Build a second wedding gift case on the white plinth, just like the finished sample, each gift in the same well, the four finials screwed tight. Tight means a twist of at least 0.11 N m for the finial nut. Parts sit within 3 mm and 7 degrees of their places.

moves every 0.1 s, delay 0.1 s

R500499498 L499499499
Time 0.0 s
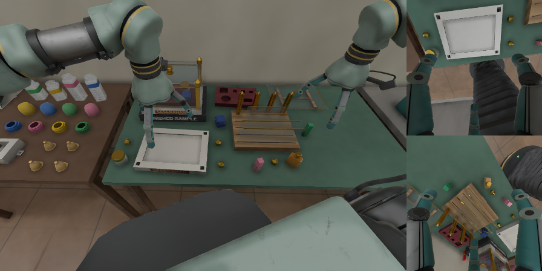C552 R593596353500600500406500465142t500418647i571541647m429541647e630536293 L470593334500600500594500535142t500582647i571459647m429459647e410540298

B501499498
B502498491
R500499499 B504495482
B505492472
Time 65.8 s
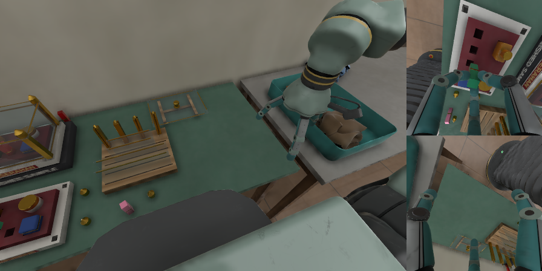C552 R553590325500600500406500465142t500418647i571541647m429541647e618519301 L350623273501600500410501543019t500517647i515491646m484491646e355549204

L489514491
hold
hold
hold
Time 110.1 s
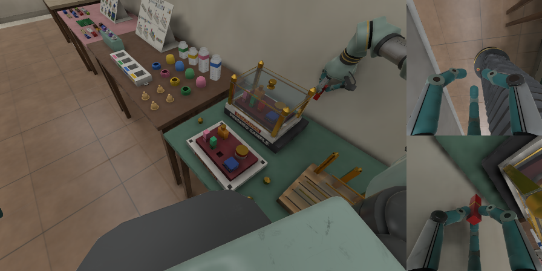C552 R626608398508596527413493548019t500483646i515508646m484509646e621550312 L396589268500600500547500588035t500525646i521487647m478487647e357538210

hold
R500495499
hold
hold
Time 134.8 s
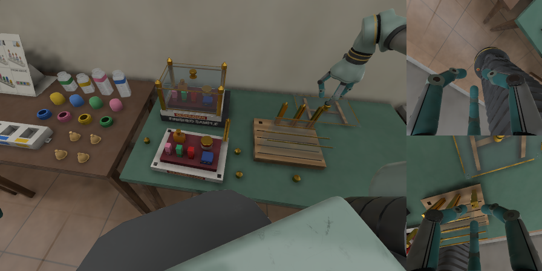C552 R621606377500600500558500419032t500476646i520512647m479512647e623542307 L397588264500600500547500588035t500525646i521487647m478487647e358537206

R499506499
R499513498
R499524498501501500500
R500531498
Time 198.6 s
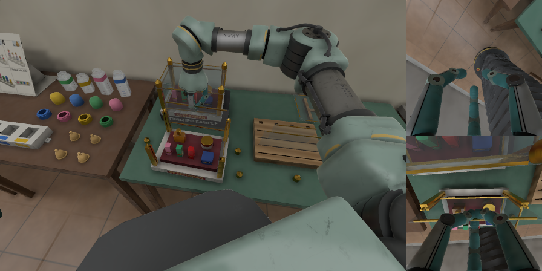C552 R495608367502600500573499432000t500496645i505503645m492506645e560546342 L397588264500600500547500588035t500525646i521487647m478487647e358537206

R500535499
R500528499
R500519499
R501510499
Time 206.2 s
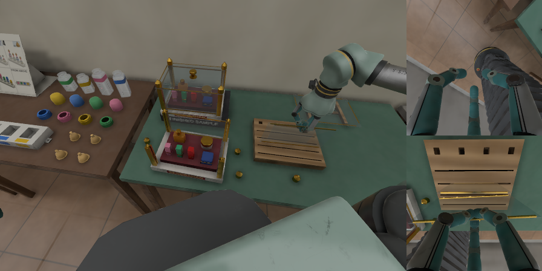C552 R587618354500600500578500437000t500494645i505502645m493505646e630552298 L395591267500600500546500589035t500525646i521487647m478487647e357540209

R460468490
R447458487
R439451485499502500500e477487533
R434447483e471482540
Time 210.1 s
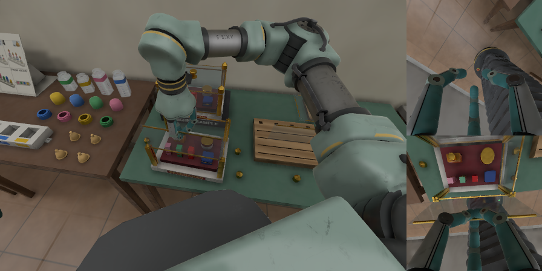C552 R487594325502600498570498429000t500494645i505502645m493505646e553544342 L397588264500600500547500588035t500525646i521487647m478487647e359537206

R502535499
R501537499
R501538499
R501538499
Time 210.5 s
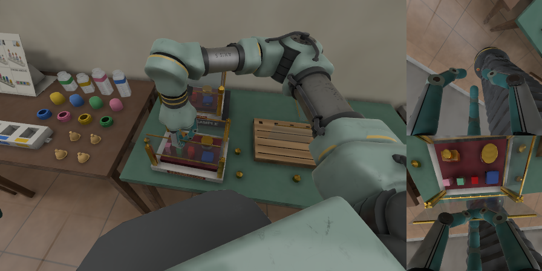C552 R487604325502600498570497429000t500494645i505502645m493505646e554550342 L397588264500600500547500588035t500525646i521487647m478487647e358537206

R501537499
R501535499e500527497
R501528499
R501520499
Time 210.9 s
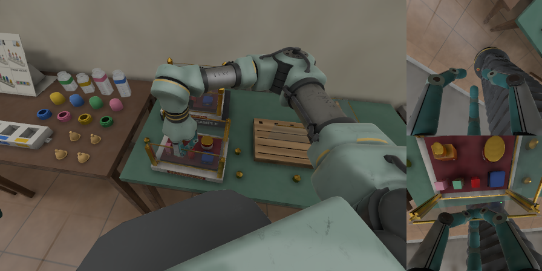C552 R487616325502600498570497429000t500494645i505502645m493505646e554558341 L397588264500600500547500588035t500525646i521487647m478487647e359537206

hold
Rt500523484i471484473m532481472
Rt500508496i489494493m512492493
Rt500499500i501500500m499500500
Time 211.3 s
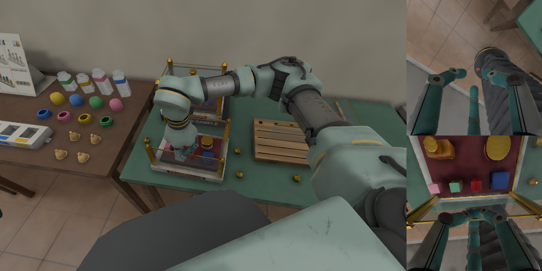C552 R487621325502600498570498429000t500494645i506502645m493505646e554562341 L397588264500600500547500588035t500525646i521487647m478487647e358537206

Rt500498500i502501500m498501500
Rt500497500i502502500m498501500
Rt500496499i503502499m497501499
Rt500489500i509506500m491505499
Rt500488501i511508501
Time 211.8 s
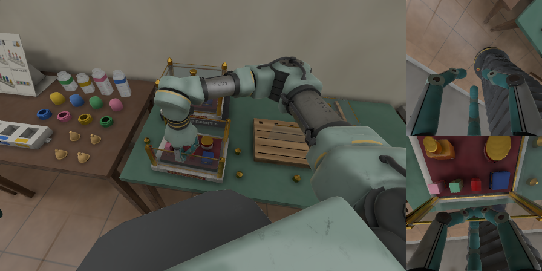C552 R487621325502600498570497429005t500490645i509503646m489507647e554563341 L397588264500600500547500588035t500525646i521487647m478487647e358537206

Rt500492501i509507501m494503500
Rt500497501i504503501
hold
hold
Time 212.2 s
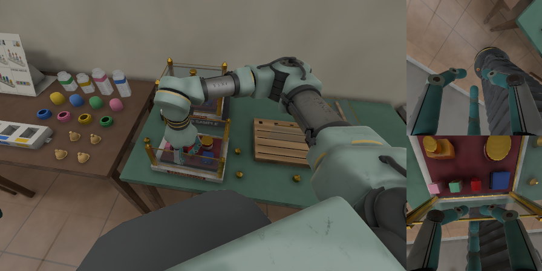C552 R487621325502600498570497429026t500479646i518510646m482511646e554563341 L397588264500600500547500588035t500525646i521487647m478487647e358537206

hold
R501492499
R501484499
R505472500
R512466503
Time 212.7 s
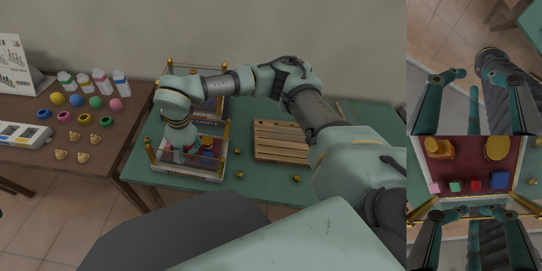C552 R487619325502600498570498429026t500479646i518510646m482511646e554562341 L397588264500600500547500588035t500525646i521487647m478487647e358537206

R528470508500499500500
R544479514
R562490519500498500500
R574497524500498500500
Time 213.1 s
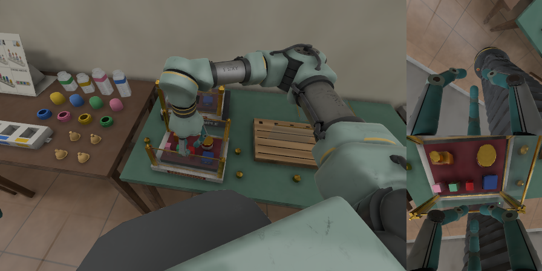C552 R487611332502600499571498430026t500479646i518510646m482511646e555555347 L392588268500600500546500589035t500525646i521487647m478487647e354537210

R582501526500497500500
R585502527
R586503526501498501500
R585503526501498501500
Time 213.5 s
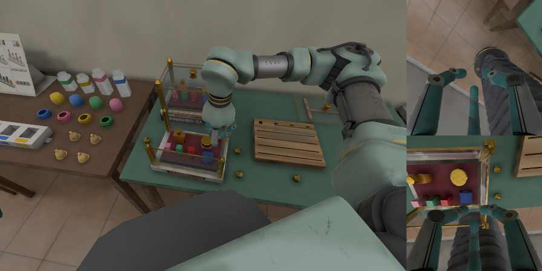C552 R517610335501600499572498431026t500479646i518510646m482511646e586552335 L397588264500600500547500588035t500525646i521487647m478487647e358537206

R585504526501497500500
R585505527
R585505527501497500500
R586505527
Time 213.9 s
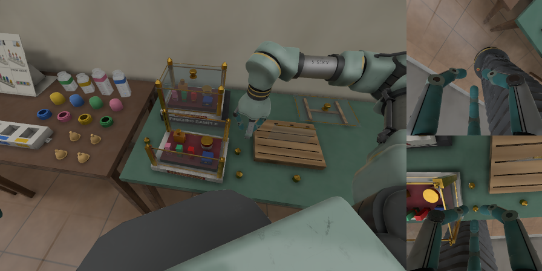C552 R543612344500600499574499433026t500479646i518510646m482511646e609551321 L397588264500600500547500588035t500525646i521487647m478487647e358537206

R586505526501497500500
R585505526
R580504525501497500500
R573504523
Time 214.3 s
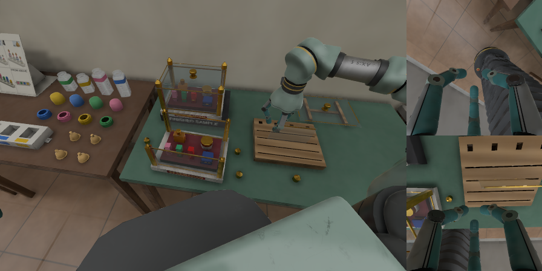C552 R569613352500600500576500435026t500479646i518510646m482511646e623550307 L397588264500600500547500588035t500525646i521487647m478487647e358537206

R557503517
R541502512
R523501506
hold
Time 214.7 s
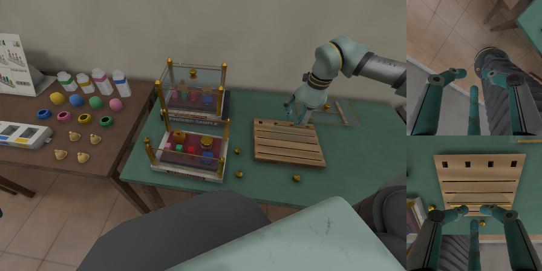C552 R589615358499600500577500436026t500479646i518510646m482511646e628550300 L397588264500600500547500588035t500525646i521487647m478487647e358537206

R504499500
hold
hold
hold
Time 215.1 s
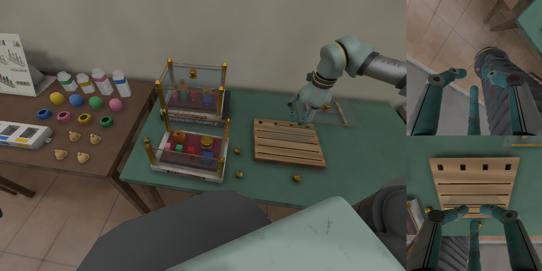C552 R592615359500600500577500436026t500479646i518510646m482511646e628550299 L397588264500600500547500588035t500525646i521487647m478487647e358537206

R500506499500499500500
R500513499
R500522499
R500527499
R500526499
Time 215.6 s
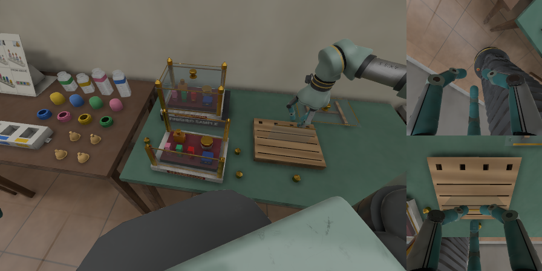C552 R592618359500600500578500437026t500479646i518510646m482511646e628551300 L397588264500600500547500588035t500525646i521487647m478487647e358537206

R499521499
R499513499
hold
hold
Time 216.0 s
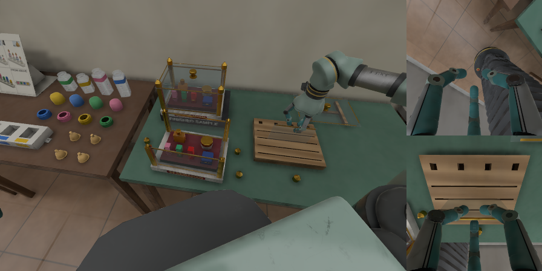C552 R592625359500600500578500437026t500479646i518510646m482511646e627552301 L397588264500600500547500588035t500525646i521487647m478487647e358537206

Rt500503500i497498500m503498500
Rt500504500i496498500
Ri496498500m503498500
Rt500504500i496498500m504498500
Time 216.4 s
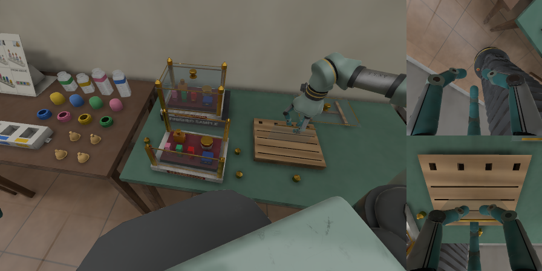C552 R591626359500600500578500437022t500481646i516509647m484510646e627552301 L397588264500600500547500588035t500525646i521487647m478487647e358537206

Rt500504500i496498500
Rt500504500i496498500m504498500
Rt500504500i496498500m504498500
Rt500504500i496498500m504498500
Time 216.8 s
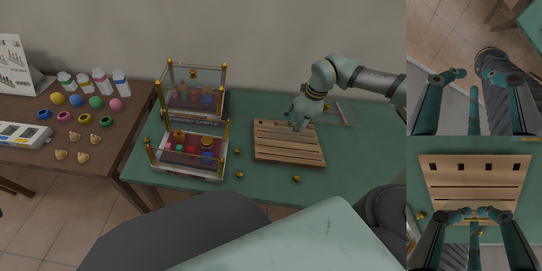C552 R591626359500600500578500437013t500486646i512507647m487508646e627552301 L397588264500600500547500588035t500525646i521487647m478487647e358537206

Rt500504500i495497500m504498500
Rt500504500i495497500m504497500
Rt500504500i497498500m499500500
Rt500505500i500500499m499500499
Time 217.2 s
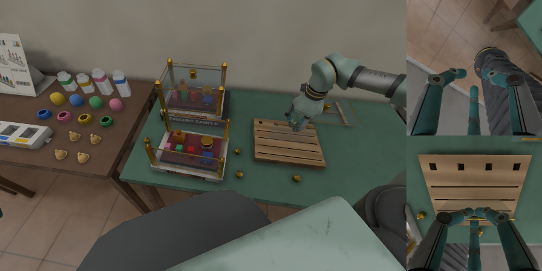C552 R591626359500600500578500437005t500490647i508504647m490506647e627552301 L397588264500600500547500588035t500525646i521487647m478487647e358537206

R501499499t500505500
R501495499t500512493i482490488m518489489
R501489499t500523483i468482473m533481474
R500479499t500530474i461477459m540476460
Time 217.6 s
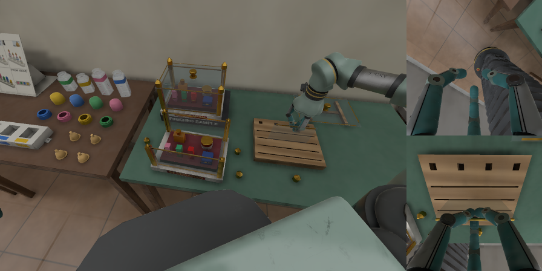C552 R592626359500600500578500437002t500494647i507505646m489507646e627552300 L397588264500600500547500588035t500525646i521487647m478487647e358537206

R500473499m539478461
R500472499
R500476499
R500484499
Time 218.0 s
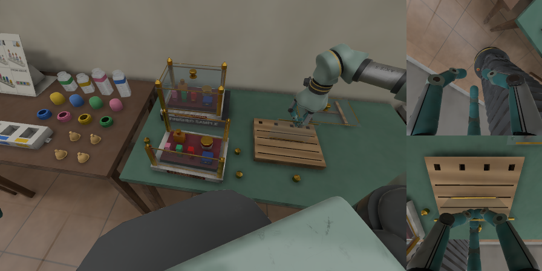C552 R592619359500600500578500437000t500495645i505503645m492505645e628551300 L397588264500600500547500588035t500525646i521487647m478487647e358537206

R500491499
hold
hold
hold
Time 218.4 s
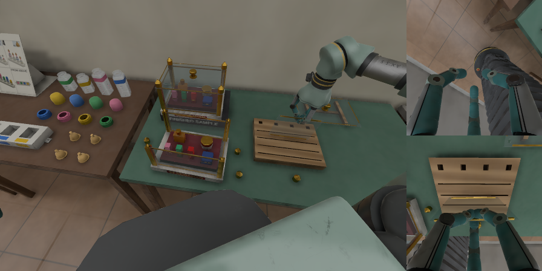C552 R592615359500600500578500437000t500495645i505503645m492505645e628550299 L397588264500600500547500588035t500525646i521487647m478487647e358537206

R495496499500498500500
R488492498500496500500
R474484498500491500500
R460475497500487500500
R445466496500482500500
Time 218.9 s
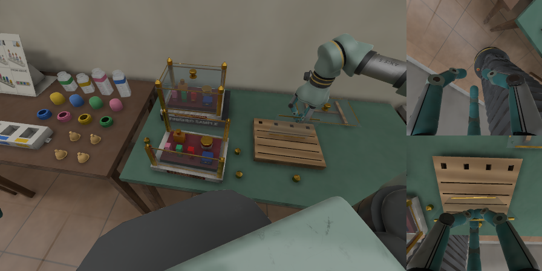C552 R589613359500600500580500440000t500495645i505503645m492505645e627550301 L397588264500600500547500588035t500525646i521487647m478487647e358537206

R434459495500478500500e474486532
R427455494501476500500e468480537
R424453494501475500500e461478541
R424454493500475500500e457478541
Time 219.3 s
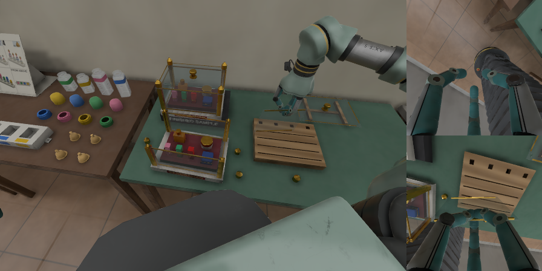C552 R567605363500600500591500459000t500495645i505503645m492505645e618549314 L395591267500600500546500589035t500525646i521487647m478487647e357539209

R424456494500475500500e453476540
R422463493500474500500
R419471493500473500500
R415479493501472500500
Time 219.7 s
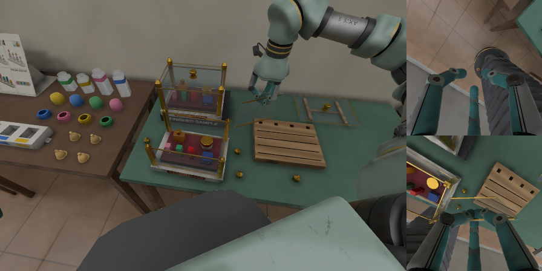C552 R546589357500600501599500484000t500495645i505503645m492505645e607539322 L397588264500600500547500588035t500525646i521487647m478487647e358537206

R413485493501471500500
R411490493501471500500
R411494493500471500500
R410497493500471500500
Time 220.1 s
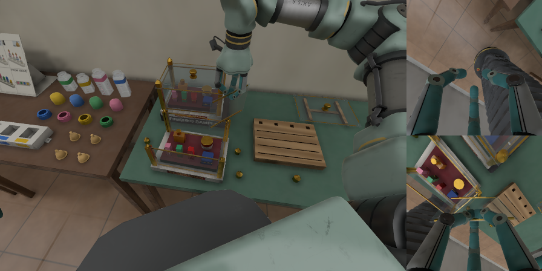C552 R517586360500600502599499515000t500495645i505503645m492505645e583536338 L395591267500600500546500589035t500525646i521487647m478487647e357539209

R411499493500470500500
R411499493501470501500
R412499492501471501500
R416499493501472501500e419497497
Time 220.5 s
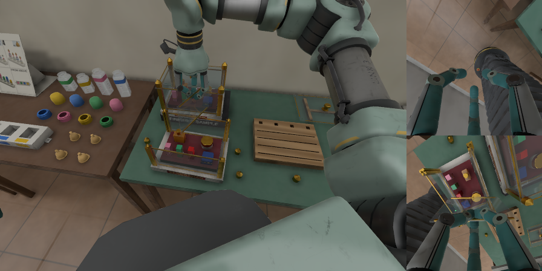C552 R489586358501600501589499546000t500495645i505503645m492505645e557533344 L395591267500600500546500589035t500525646i521487647m478487647e357539209

R424500493501475500500e423500493
R439505494501480500500e438505492
R456511496501485500500e454508493
R474516497501491501500e475509496
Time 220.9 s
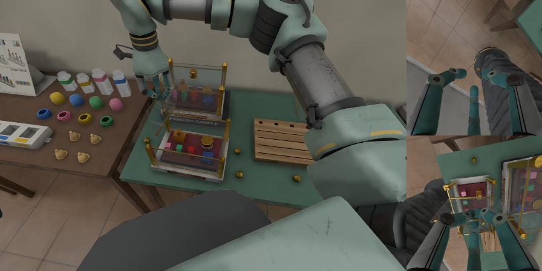C552 R461583357500600502573498569000t500495645i505503645m492505645e530530344 L392588268500600500546500589035t500525646i521487647m478487647e354537210

R487517499501495501500e487512499
R496513499e495510501
Re498506501
hold
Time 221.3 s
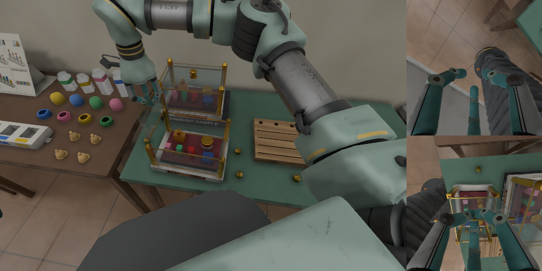C552 R454588357500600502567498574000t500495645i505503645m492505645e523533343 L392588268500600500546500589035t500525646i521487647m478487647e354537210

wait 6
R502499499
hold
hold
hold
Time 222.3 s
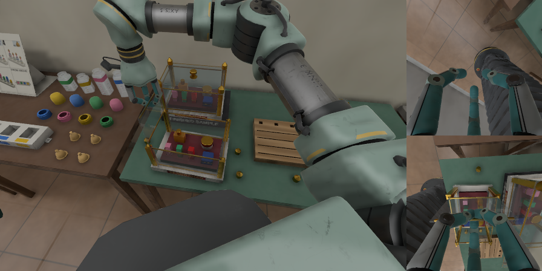C552 R457592356500600503567498574000t500495645i505503645m492505645e527536342 L395591267500600500546500589035t500525646i521487647m478487647e357540209

R501501499
R501504498501500500500
R501506498
R502506498
R502505499
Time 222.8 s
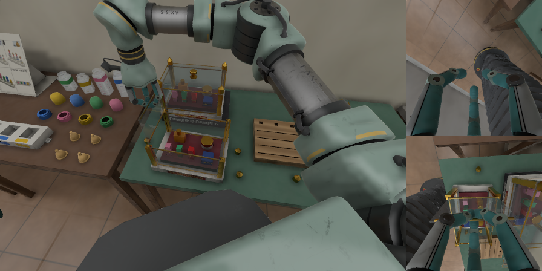C552 R457593355500600503567498574000t500495645i505503645m492505645e527537342 L395591267500600500546500589035t500525646i521487647m478487647e357540209

R501504499
R501503499
hold
hold
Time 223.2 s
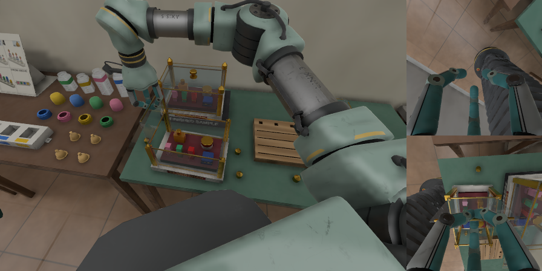C552 R457595355500600504567498574000t500495645i505503645m492505645e527538342 L395591267500600500546500589035t500525646i521487647m478487647e357540209

hold
hold
R501506500
R501513499
R501523499
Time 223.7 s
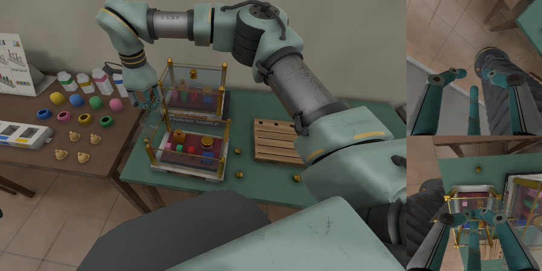C552 R457595355500600504567498574000t500495645i505503645m492505645e527538342 L395591267500600500546500589035t500525646i521487647m478487647e357540209

R501530499
R502535499
R502537499
R502538499
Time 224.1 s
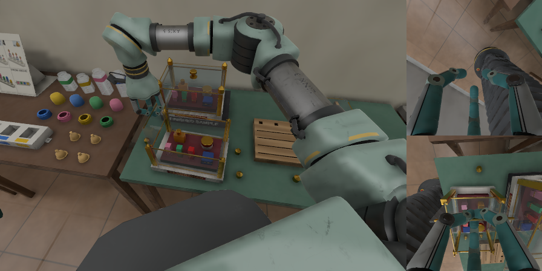C552 R457604355500600504567497574000t500495645i505503645m492505645e527543343 L395591267500600500546500589035t500525646i521487647m478487647e357540209

R501538499
R501537499
R501535499
R501528499
